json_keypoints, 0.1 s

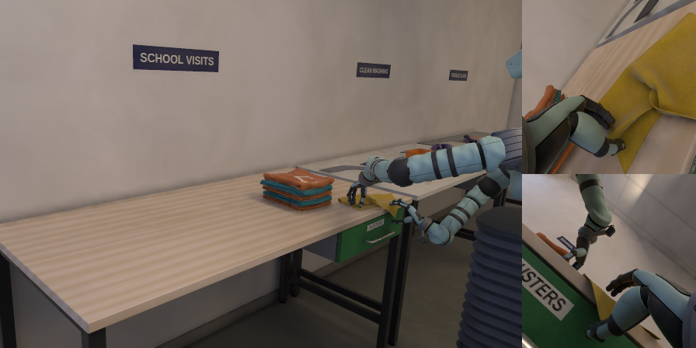R 541 -26 778, 96 19 -22, 22 4 97, 61, tips 12 2 105, 18 76 105, 4 76 106. L 637 104 816, 0 0 -100, -96 28 0, 27, tips 12 -20 105, 18 -59 105, 3 -60 105. Base. Camera -283 1609 1336, 68 -69 -24, -71 -71 5
{"right": {"points": [425.9, -49.2, 805.0, 531.7, -27.7, 738.8, 549.4, -24.4, 817.5], "thumb": [12.4, 2.3, 104.9], "index": [17.7, 75.5, 105.4], "middle": [3.6, 75.7, 105.7]}, "left": {"points": [637.0, 103.8, 936.4, 614.8, 110.3, 816.4, 660.2, 97.3, 816.5], "thumb": [12.3, -19.6, 104.9], "index": [17.6, -59.2, 105.3], "middle": [3.1, -59.6, 105.4]}, "base": [0.0, 0.0, 0.000]}

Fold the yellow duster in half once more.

{"right": {"points": [424.1, -48.9, 809.3, 530.5, -27.4, 745.9, 547.0, -24.2, 819.2], "thumb": [12.4, 4.2, 104.9], "index": [17.7, 71.1, 105.4], "middle": [3.6, 71.3, 105.6]}, "left": {"points": [637.1, 103.8, 936.4, 619.5, 109.0, 816.4, 655.6, 98.7, 816.5], "thumb": [12.3, -26.0, 104.9], "index": [17.6, -54.3, 105.3], "middle": [3.1, -54.7, 105.4]}}
